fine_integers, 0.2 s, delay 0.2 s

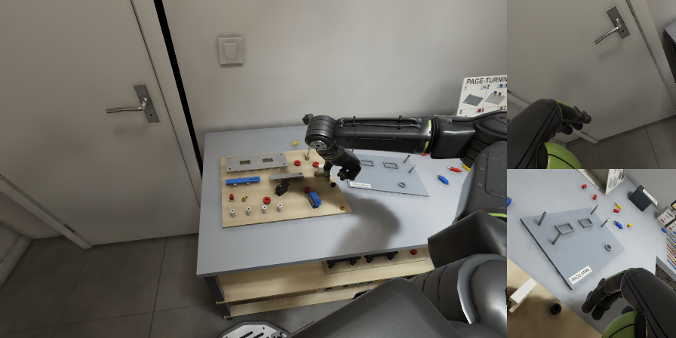R 393 -437 100, 0 0 -100, -17 -99 0, 32, tips 15 23 124, 24 70 125, 7 71 125, -10 40 66, -21 39 60. L 378 273 375, 0 0 -100, -100 0 0, 96, tips 15 12 123, 21 -106 124, 4 -106 125, -13 -107 122, -28 -104 102. Base. Head -23 46. Camera 96 -32 578, 64 -27 -72, -39 -92 0
39349,-43706,9979,31273,-2691,-16,3227,1509,2325,12421,2376,7036,12543,675,7068,12531,-998,4027,6583,-2085,3915,5966,37783,27275,37509,22228,-22177,-4,9600,1502,1196,12309,2111,-10564,12424,399,-10618,12530,-1256,-10691,12154,-2815,-10437,10222,0,0,0,-4004,7979

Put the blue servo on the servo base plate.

38374,-38816,8555,31322,-2195,-31,3212,1526,2374,12442,2371,6989,12558,679,7085,12536,-1002,4013,6661,-2077,3844,6003,37782,27244,37518,22231,-22183,8,9600,1500,1196,12309,2112,-10564,12424,399,-10618,12530,-1257,-10692,12154,-2816,-10437,10222,-6,-5,1,-4000,7978
